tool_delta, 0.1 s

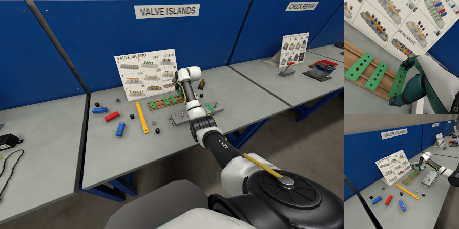R 65 509 670, -1 100 1, -38 -1 93, 80, tips 15 -1 125, 24 94 126, 6 94 125, -9 41 58, -21 41 53. Base. Head -23 46. Camera 571, 1 74 67, 100 -2 0

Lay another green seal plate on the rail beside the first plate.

R489478454500500500486t500508501i500497500m500494500r499501498l500501498 B500500500
